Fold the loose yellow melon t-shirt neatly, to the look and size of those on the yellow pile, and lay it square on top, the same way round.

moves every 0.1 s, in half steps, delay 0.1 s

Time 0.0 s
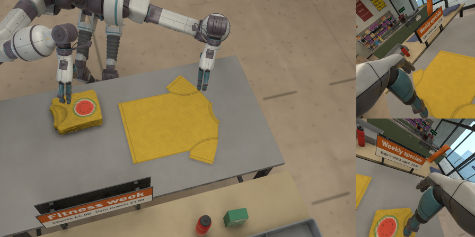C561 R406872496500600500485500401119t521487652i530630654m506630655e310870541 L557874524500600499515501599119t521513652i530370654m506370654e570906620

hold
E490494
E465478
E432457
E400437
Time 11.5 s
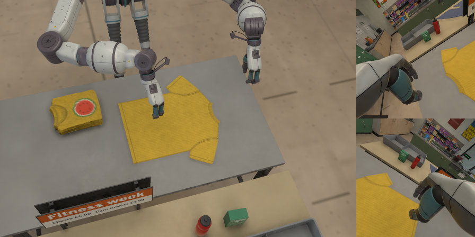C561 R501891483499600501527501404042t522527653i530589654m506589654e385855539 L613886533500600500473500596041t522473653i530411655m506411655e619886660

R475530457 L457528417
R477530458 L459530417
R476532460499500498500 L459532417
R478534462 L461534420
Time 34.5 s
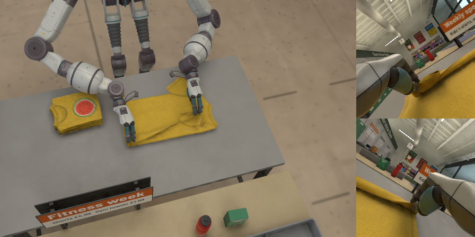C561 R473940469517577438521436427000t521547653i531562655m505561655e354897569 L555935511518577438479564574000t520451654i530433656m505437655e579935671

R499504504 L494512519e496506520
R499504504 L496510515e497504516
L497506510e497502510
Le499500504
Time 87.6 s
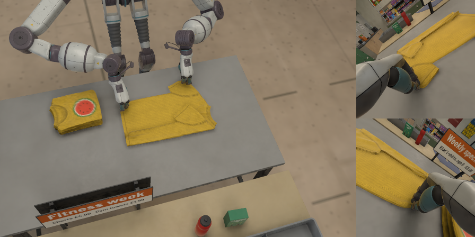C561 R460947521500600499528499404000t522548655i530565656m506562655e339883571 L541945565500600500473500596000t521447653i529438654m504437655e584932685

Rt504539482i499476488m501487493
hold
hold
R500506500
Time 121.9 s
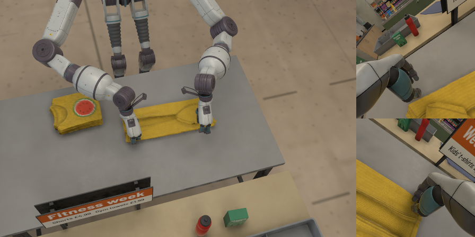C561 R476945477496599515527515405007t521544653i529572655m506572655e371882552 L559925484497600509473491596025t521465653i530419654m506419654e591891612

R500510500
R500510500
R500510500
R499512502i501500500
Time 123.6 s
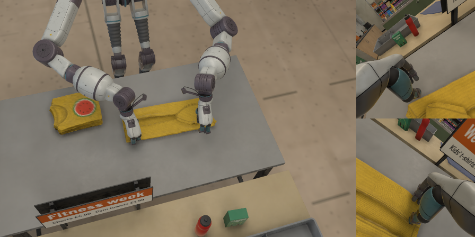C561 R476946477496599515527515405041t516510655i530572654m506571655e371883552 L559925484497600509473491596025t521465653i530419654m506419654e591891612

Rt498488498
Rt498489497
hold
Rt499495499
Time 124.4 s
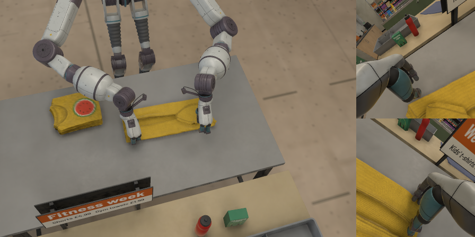C561 R476946477496599515527515405061t513490652i530572654m506571655e371883552 L559925484497600509473491596025t521465653i530419654m506419654e591891612

R499474504 L480498496498514501500
R498472506500496500500 L480498496498514501500
R498472508500490500500 L478500498499516502500
R498474508499486498500 L476498495499516502500
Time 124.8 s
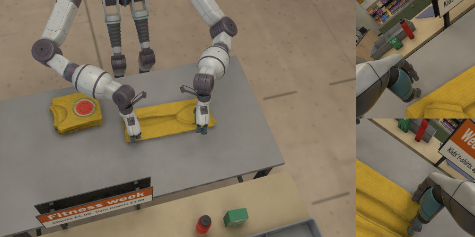C561 R476942478496599515528515405061t513490652i530572654m506572655e370881552 L555925483498600508482492598025t521465653i530419654m506419654e590892611

R496476507499484498500 L474498495498518501500
R495480509499486498500 L474500495498518501500
R498486506501492498500 L484500497
hold
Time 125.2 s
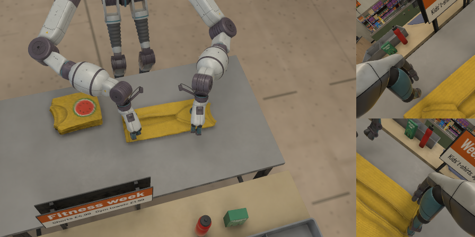C561 R475936479496599513538514409061t513490652i530572654m506572655e366879552 L550925482498600507495493600025t521465653i530419654m506419654e589892610

R500500500 L500500500500500500500
hold
L500500500
hold
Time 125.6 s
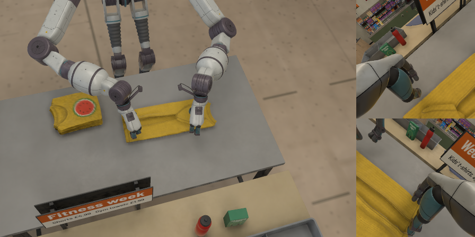C561 R475936480496599513539514409061t513490652i530572654m506572655e366879552 L549925482498600507496493600025t521465653i530419654m506419654e589892610

R499496504498494499500t509503501i500517500m500517500 L494500498500506500500t500504500i500495500m500495500
R498488508497486497500t509507501 L482498497500514500500t500508500i500492500m500492500
R494484513497482497500t507510501 L470498496498520501500i500492500m500492500
R492486514499480498500t502510500e476486505 L464498496498522501500
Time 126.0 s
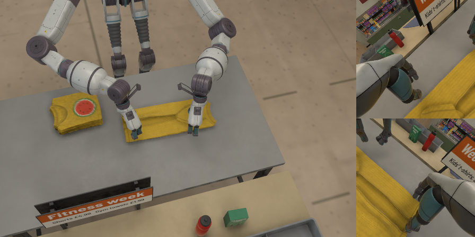C561 R475934481496599512546512412071t520496653i530586655m506587655e364879553 L547924482499600507503493600036t521470653i530414654m506414654e588892609

R494488515499480498500t500510500 L464498496498522501500
R494490515499478496500t500511500 L462498493498524501500
R495496517499478496500t500511500 L462500493499524502500
R491498516499478498500t500512500 L460500495499524502500
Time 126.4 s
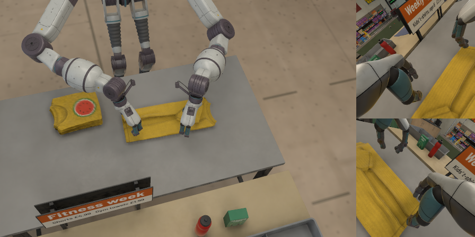C561 R473932484497599509559510420060t521509653i530589654m506589655e359876554 L538924481499600505521495598042t521473653i530411655m506411654e586892607

R493498519499478498500t500511500 L458498494498522501500e489494487
R492498521499476496500t500512500 L456498495498522501500
R492500521499476496500t500504500i500498500m500499500 L456498495499522502500
R490500520497476495500t501510499i500493499m500496499 L454500495499524502500
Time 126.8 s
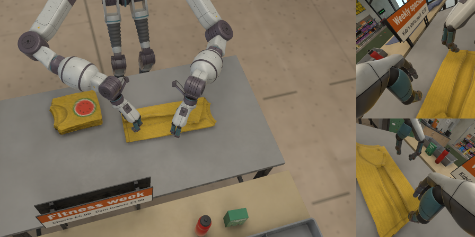C561 R472931488497600507572507431046t521522654i530589654m506589655e355876557 L529924480499600504537496593042t521473653i530411655m506411654e584891604

R492500521499476498500t500502500i500501500m500501500 L454500495498524501500
R491498523499474498500t500504500i500501500m500500499 L454500495498524501500
R493498523499474498500t499500500i500504500m500502500 L454500495498522499500
R491498523499474498500i500502500 L451502496500522500500
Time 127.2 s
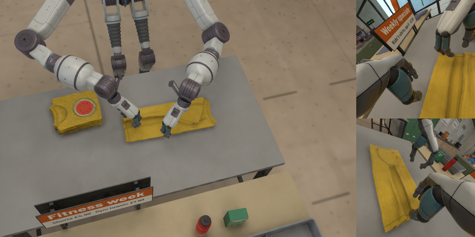C561 R470931493498600505584504446041t522527653i530588654m506588654e350875559 L519924478500600503553498585042t521473653i530411655m506411654e579891600

R492498521500472500500e489490503 L451504496500524500500
R492496521500472500500e489488503 L451506496499524502500
R494496521499474498500 L453506497498522501500
R494498521499474498500 L453506497498522501500
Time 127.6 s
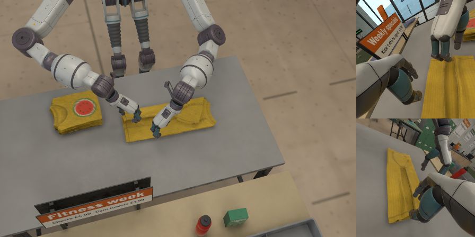C561 R468930498498600503593503464042t521527653i530589654m506589654e348874560 L509924478500600502567498574042t521473653i530411655m506411654e573891596

R494500521501474498500 L453508497498522499500
R493500519500476500500 L455508497500522500500
R493504517498476499500 L455512497499522502500
R495504517499476498500 L457512496498522501500
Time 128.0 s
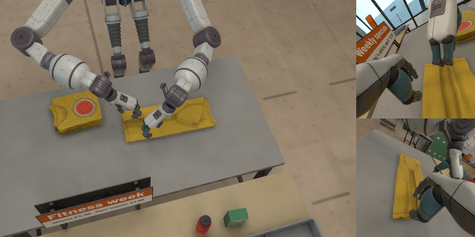C561 R467930502499600501598502482042t521527653i530589654m506589654e346874561 L499926477500600501578499562042t521473653i530411655m506411654e567891592

R495506517501476498500 L459514499498520499500
R494506515500478500500 L459514499500518500500
R496508513500478500500 L461516497500518500500
R497510512498478499500 L465516498500518500500e475494485
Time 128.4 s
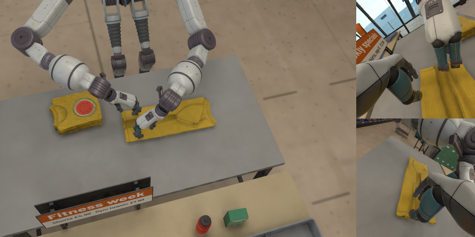C561 R466932505500600500600500500042t521527653i530589654m506589654e346875562 L490929477500600500587500550042t521473653i530411655m506411654e560891588

R497512512498480499500 L467516499500516500500
R497514512500484500500 L469518499500514500500
R499514510502486501500e506500495 L467516499499514502500
R498514508500486500500 L471516498500512500500
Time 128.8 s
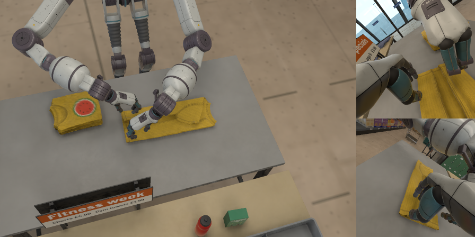C561 R465934508500600500599500514042t521527653i530589654m506589654e347876562 L483933476500600500592500539042t521473653i530411655m506411654e554890585

R498514506500486500500 L473514499500512500500
R498514506500488500500 L475514499500512500500
R498514506502490501500 L477514500500510500500
R498512506502490501500 L480512498500508500500
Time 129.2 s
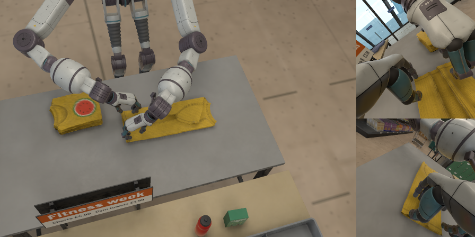C561 R465937509500600500597500523042t521527653i530589654m506589654e348877561 L477936476500600500595500531042t521473653i530411655m506411654e548890583

R499508504500492500500 L486508498500506500500
R499504502 L492504500500504500500
hold
hold
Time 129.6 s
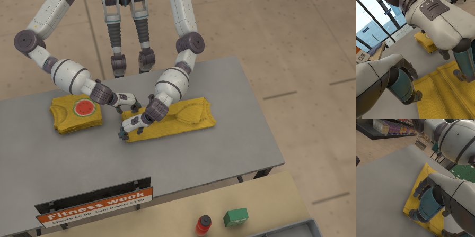C561 R465939510500600500596500528042t521527653i530589654m506589654e349878561 L474938476500600500596500527042t521473653i530411655m506411654e545890581

R502506501 L502506501
R502514499 L503512503
R504520499 L503518503
R506522500 L503518503
R506520502499500502500 L503518503
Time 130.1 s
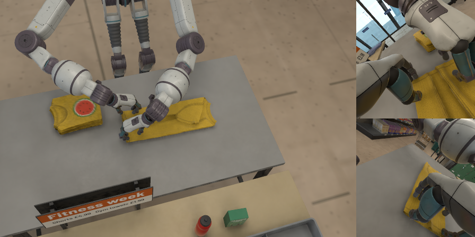C561 R465941510500600500596500527042t521527653i530589654m506589654e349879561 L475940476500600500596500527042t521473653i530411655m506411654e545891582

R504516501 L503514503
R502508501 L501508502
hold
hold
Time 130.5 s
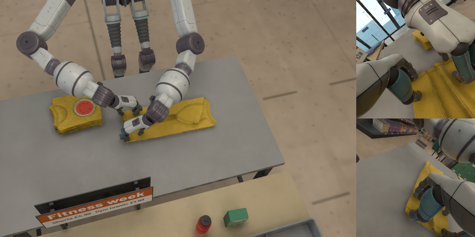C561 R466945510499600500596501527042t521527653i530589654m506589654e351881561 L476943477500600500596500527042t521473653i530411655m506411654e545892583

R500500500
hold
R500504500 L500502500
R500506500
R500508500 L500502500
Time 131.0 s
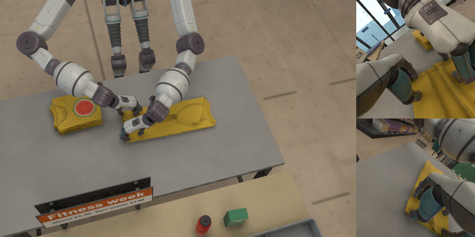C561 R466945510499600500596501527042t521527653i530589654m506589654e351881561 L475943477500600500596500527042t521473653i530411655m506411654e545892583

R500508500 L500502500
R500508500 L500504500
R500508500
R500508500m500501501
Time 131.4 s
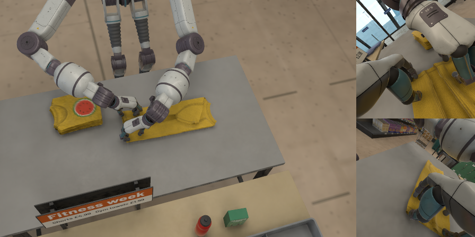C561 R466946510500600500596500527042t521527653i530589654m506589654e351882561 L475944477500600500596500527042t521473653i530411655m506411654e545893583

L501502498
R498508499 L501504498
hold
Rm500502501 L500502500
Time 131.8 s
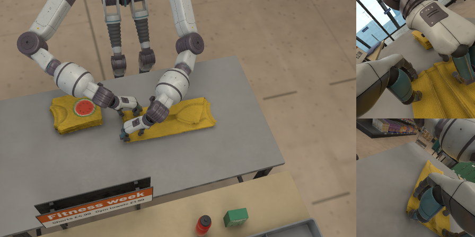C561 R466947510500600500596500527041t521527653i530589654m506588654e351882562 L475944477500600500596500527042t521473653i530411655m506411654e545893583

Rm500503502 L500504500
hold
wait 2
R498508499502500501500t500499500m500503502
L501504498
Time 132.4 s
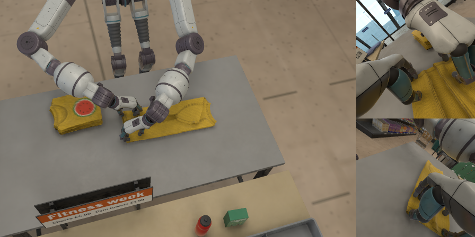C561 R466947510500600499596500527042t521527653i530589654m506589654e351882562 L475944477500600500596500527042t521473653i530411654m506411654e545893583

R498510499502502499500 L501506498
Lm500499501
R498510499502500499500m500504502 L500506500
R500512500t501500501 L501508498t500501501
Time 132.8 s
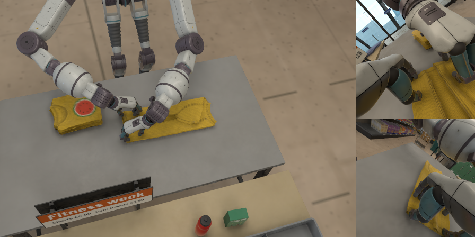C561 R466947510502600500596498527042t521526653i530589654m506589654e350882562 L475944477500600500596500527042t521473653i530411654m506411654e544893583

R500512500
hold
Rt501500500
Rm500504501 L501508498
Li500500501
hold
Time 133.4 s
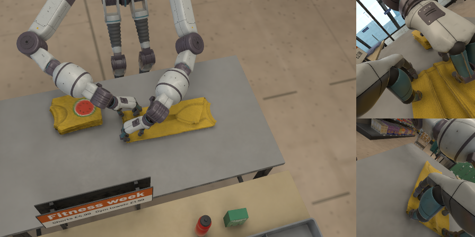C561 R466947510503600501596497527042t521527653i530589654m506589654e350883562 L475944477500600500596500527042t521473654i530411655m506411655e544893583

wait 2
Rt500502500i500499500m500500501 Lt500497500i500503500m500501500
R504512501t500506499i500496500m500496500 L504510499t500494500i500507500m500505500
R506512502t500506500m500495500 L508510500t500494500m500505500
R508512502i500496500m500495500 L510508501t500494500i500507500m500505500
R506512502t500503500i500496500m500496500 L510508503t500494499i500507499m500505500
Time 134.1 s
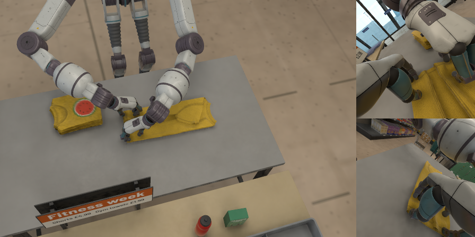C561 R467947510503600501596497527035t521530653i530586654m506586654e351883562 L476944477500600500596501527033t521469654i530416655m506415655e545893583

R506512502t500504500m500496501 L508510502t500495499i500507499m500505500
R508512502t501505500i500496500m500497501 L508510500t500495500i500507500m500505500
R508512502i500496500m500497501 L508508500i500505500m500505500
R506512502t501504500i500496500m500497501 L510508501t500497500i500505500m500505500
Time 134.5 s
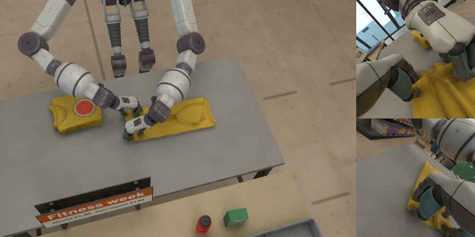C561 R468947511503600501596497527027t521534653i530582654m506580654e352883562 L477944478500600500596500527021t521464653i530424655m506421654e546894584

R508512502t500505500i500496500m500497501 L510510501t500495500i500506500m500505500
R508512502i500496500m500497501 L510510501t500495500i500506500m500505500
R508512502t500505500i500496500m500497501 L510510501t500495500i500506500m500505500
R508512502t501505500i500496500m500497501 L510510501t500495500i500508499m500505500
